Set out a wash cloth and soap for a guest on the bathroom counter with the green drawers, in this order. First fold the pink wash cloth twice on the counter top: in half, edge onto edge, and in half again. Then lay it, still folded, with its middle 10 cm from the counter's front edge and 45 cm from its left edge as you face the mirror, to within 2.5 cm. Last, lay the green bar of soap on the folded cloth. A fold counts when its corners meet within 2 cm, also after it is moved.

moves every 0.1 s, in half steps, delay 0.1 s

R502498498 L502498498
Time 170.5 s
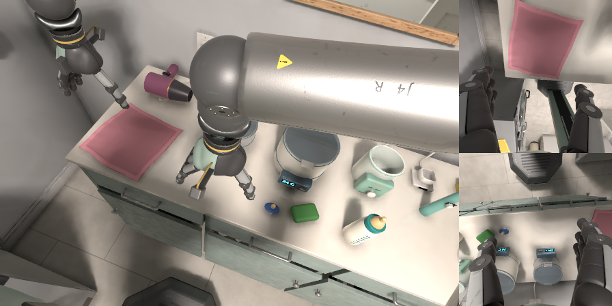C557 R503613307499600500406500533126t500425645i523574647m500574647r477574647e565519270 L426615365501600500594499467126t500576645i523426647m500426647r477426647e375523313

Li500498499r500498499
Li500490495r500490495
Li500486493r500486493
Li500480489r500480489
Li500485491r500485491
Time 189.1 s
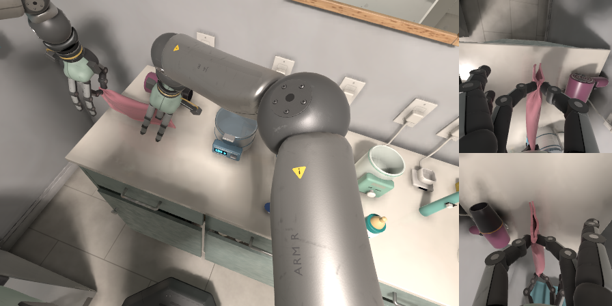C557 R463637375474592529467520408001t500487645i523584643m500505646r477584643e525548294 L413637392507598519533479592003t500516644i523423645m500496646r477423645e366551320

hold
hold
L499498494
R501496494 L499498494
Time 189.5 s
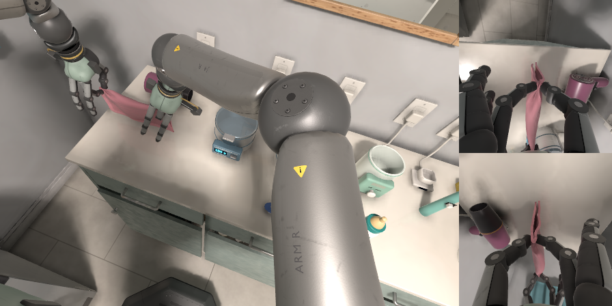C557 R462638375474592529467520408001t500487645i523584643m500505646r477584643e525548294 L413638392507598519533479592003t500516644i523423645m500496646r477423645e366551320

hold
R501498496
hold
hold
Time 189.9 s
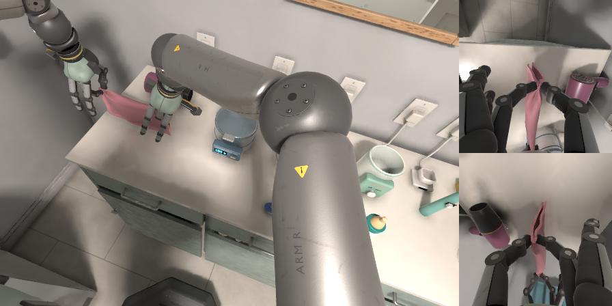C557 R462638375474592529467520408001t500487645i523584643m500505646r477584643e525548294 L413638392507598519533479592003t500516644i523423645m500496646r477423645e365551320

hold
hold
hold
hold
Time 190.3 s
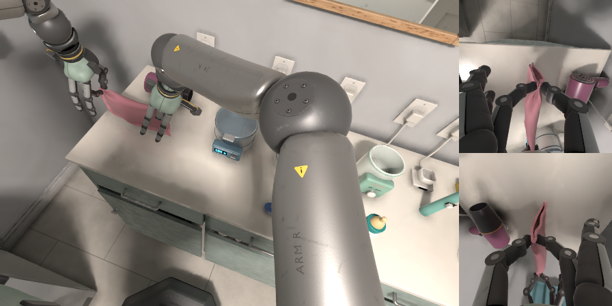C557 R462638375474592529467520408001t500487645i523584643m500505646r477584643e525548294 L413638392507598519533479592003t500516644i523423645m500496646r477423645e365551320

hold
hold
hold
hold
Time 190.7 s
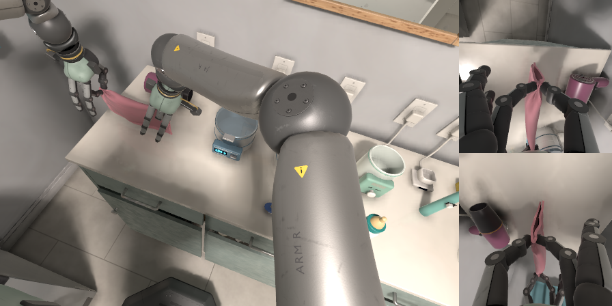C557 R462638375474592529467520408001t500487645i523584643m500505646r477584643e525548294 L413638392507598519533479592003t500516644i523423645m500496646r477423645e365551320

hold
hold
hold
hold
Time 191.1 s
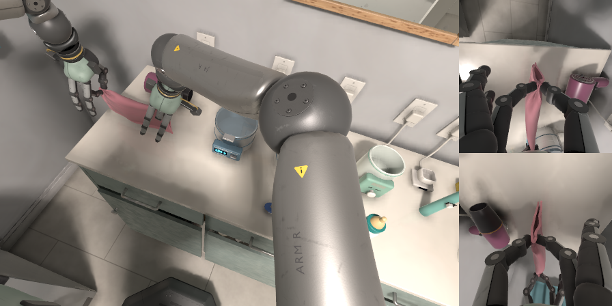C557 R462638375474592529467520408001t500487645i523584643m500505646r477584643e525548294 L413638392507598519533479592003t500516644i523423645m500496646r477423645e365551320

hold
hold
hold
hold
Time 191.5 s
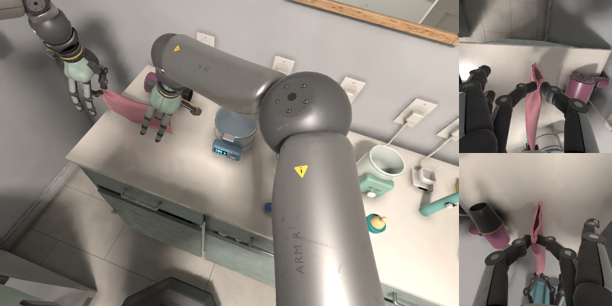C557 R462638375474592529467520408001t500487645i523584643m500505646r477584643e525548294 L413638392507598519533479592003t500516644i523423645m500496646r477423645e365551320

hold
hold
hold
hold
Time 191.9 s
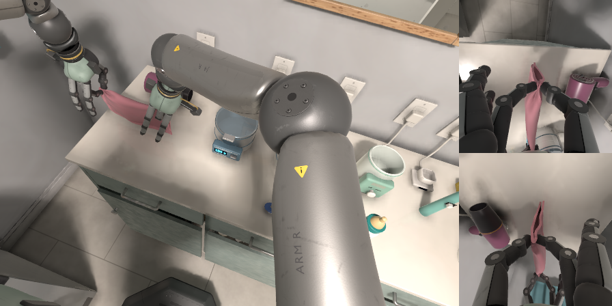C557 R462638375474592529467520408001t500487645i523584643m500505646r477584643e525548294 L413638392507598519533479592003t500516644i523423645m500496646r477423645e365551320

hold
hold
hold
R492516471504500499500 L492516471504500499500
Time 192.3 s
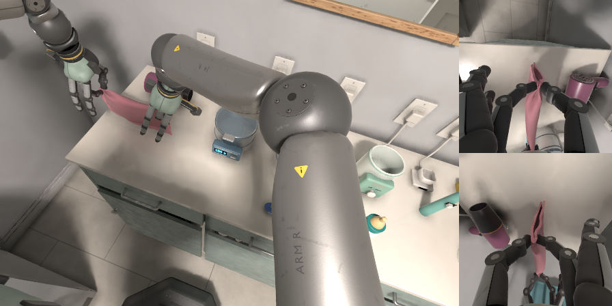C557 R462638375474592529467520408001t500487645i523584643m500505646r477584643e525548294 L413638392507598519533479592003t500516644i523423645m500496646r477423645e365551320

R484536444506500497500e514504500 L482534446
R479544434e510508501 L479544434504500499500e455522468
R479544438e506516503 L479544438e464516471
R484550442498498502500e505524505 L482548442498500500500e471522478
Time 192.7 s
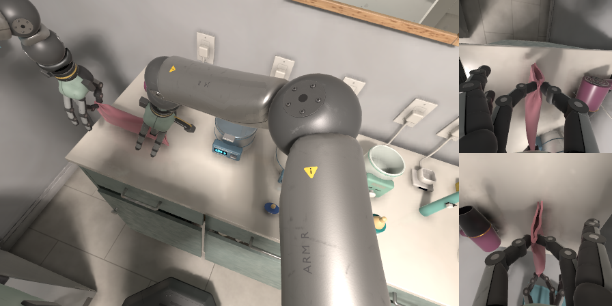C557 R458647363475592532467523408001t500487645i523585643m500505646r477584643e528549294 L408647380508597522533477591003t500516644i523423645m500496646r477423645e355555312

R484552446494498503500 L485552448494500501500e482522486
R485554448492500503500 L485554448492500501500
R483550448490500503500 L483548450490500503500
R482546446485500506500 L483544448485498506500e498524502
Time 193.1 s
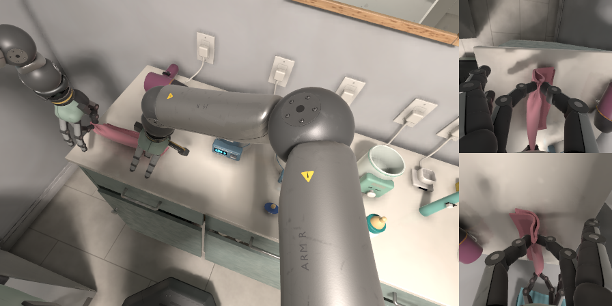C557 R454659352473593527467517407001t500487645i523585643m500505646r477584643e529556295 L405659369506598516533483593003t500516644i523423645m500496646r477423645e351560309

R485538452483500506500 L485538452483498506500
R494522471488500504500 L492524471488500504500
L498506488
R501498496
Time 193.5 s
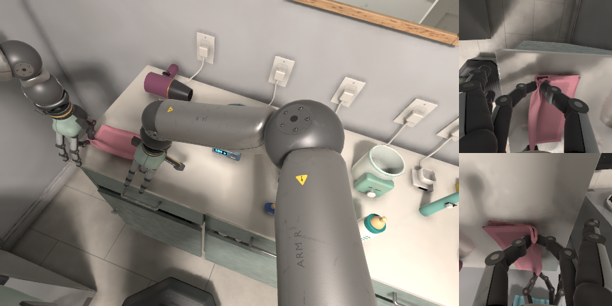C557 R452664345470594519467508406001t500487645i523585643m500505646r477584643e529560296 L402665363503600508534491594003t500516644i523423645m500496646r477423645e352563310

hold
hold
hold
R502498500 L502498500
R502498500 L502498502
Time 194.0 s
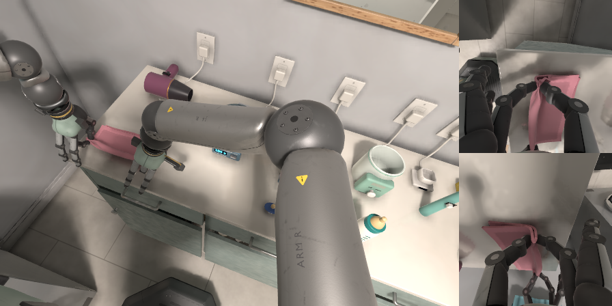C557 R452664345470594519467508406001t500487645i523585643m500505646r477584643e529560296 L402664363503600508534491594003t500516644i523423645m500496646r477423645e352563310

R502498500
L502496498
hold
hold
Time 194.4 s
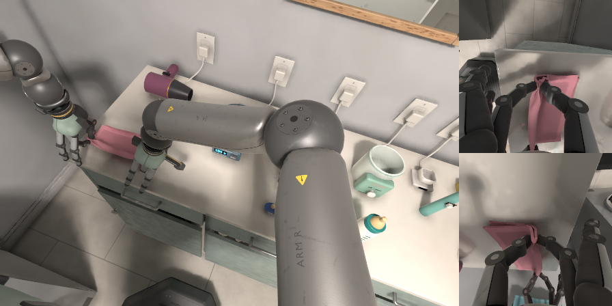C557 R452664345470594519467508406001t500487645i523585643m500505646r477584643e529560296 L402664363503600508534491594003t500516644i523423645m500496646r477423645e352563310

R499496490514500496500 L499498492504500499500
R498496482525500492500e498498500 L498496486506500499500
R495494478531500490500e498504500 L496494482508498497500
R495492480531500490500e492506501 L496496484508498497500
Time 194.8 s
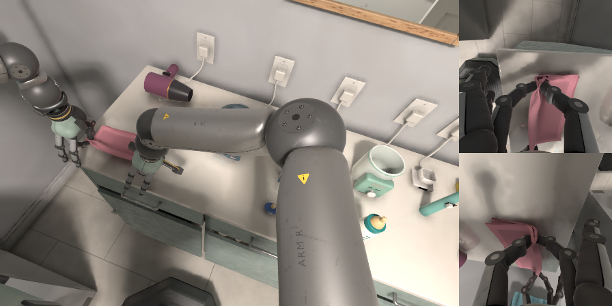C557 R451664343475591533468524409001t500487645i523585643m500505646r477584643e529559296 L402664361504599512533487593003t500516644i523423645m500496646r477423645e349563307

R496494482531500490500e486510502 L496498486508500497500
R496496482531500490500e484518502 L496498486508500497500
R495496480531500490500e484532504 L496496486508500497500
R493494481531500490500e480536505 L498496486508500497500
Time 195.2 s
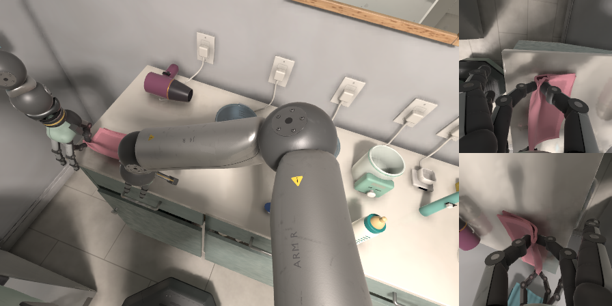C557 R450663340482583553470547417001t500487645i523585643m500505646r477584643e527563296 L401664359507598517533481593003t500516644i523423645m500496646r477423645e344565302

R495496480531500490500e478538501 L498496486508500497500
R496494484529500490500e475538497 L496496486508500497500
R496496488517500494500e482524502 L497496490506500499500
Re492512497
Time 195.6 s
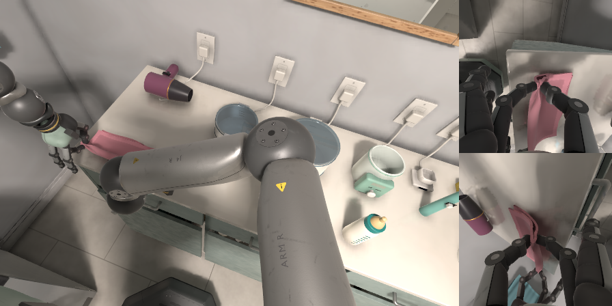C557 R449662338487573567474563427001t500487645i523585643m500505646r477584643e523570296 L400663357508597522533476591003t500516644i523423645m500496646r477423645e341566297

R502498498502500500500
L504498497
hold
R502498498
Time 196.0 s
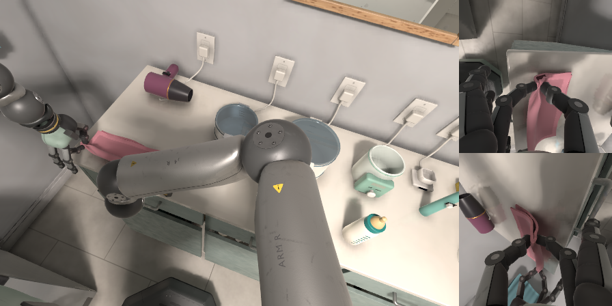C557 R449662338487572568474564427001t500487645i523585643m500505646r477584643e523570296 L400663357508597523533476591003t500516644i523423645m500496646r477423645e341566297

hold
L500498498
L500498498
hold
L499498496
hold
